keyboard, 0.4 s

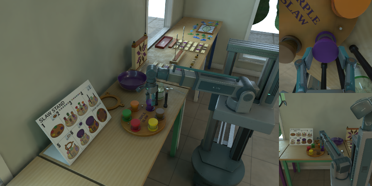R 78 881 1155, 0 100 0, -48 0 87, 56. Base. Camera 971, 0 58 82, 100 0 0

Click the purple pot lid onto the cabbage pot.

> f17 x10
